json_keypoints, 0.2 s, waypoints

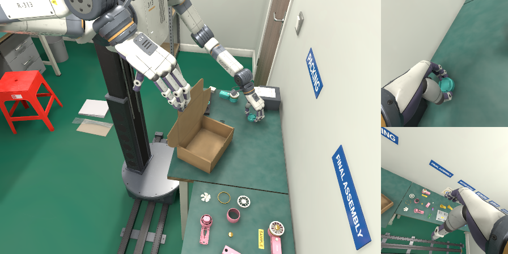R 379 -472 607, 0 0 -100, 100 0 0, 96, tips 15 -12 123, 21 106 124, 4 106 125, -13 107 122, -28 104 102. L 560 159 15, 0 1 -100, -92 38 0, 37, tips 15 -20 124, 24 -72 126, 6 -73 125, -10 -40 62, -21 -40 56. Base. Camera 594 -854 965, -24 64 -73, 93 36 1
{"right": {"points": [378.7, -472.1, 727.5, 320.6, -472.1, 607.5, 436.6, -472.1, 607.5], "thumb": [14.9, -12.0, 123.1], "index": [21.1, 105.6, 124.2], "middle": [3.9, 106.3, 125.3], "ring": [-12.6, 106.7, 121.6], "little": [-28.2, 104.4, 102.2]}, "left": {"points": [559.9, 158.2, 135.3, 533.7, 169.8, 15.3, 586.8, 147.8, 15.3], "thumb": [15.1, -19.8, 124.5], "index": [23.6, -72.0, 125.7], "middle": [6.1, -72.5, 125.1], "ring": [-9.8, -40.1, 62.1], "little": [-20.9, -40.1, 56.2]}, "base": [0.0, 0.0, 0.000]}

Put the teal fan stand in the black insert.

{"left": {"points": [560.1, 158.3, 135.6, 540.7, 167.1, 15.6, 580.2, 150.8, 15.6], "thumb": [15.9, -31.2, 122.5], "index": [22.7, -64.3, 124.6], "middle": [6.3, -65.9, 123.4], "ring": [-9.8, -40.0, 59.6], "little": [-20.5, -39.7, 54.9]}}
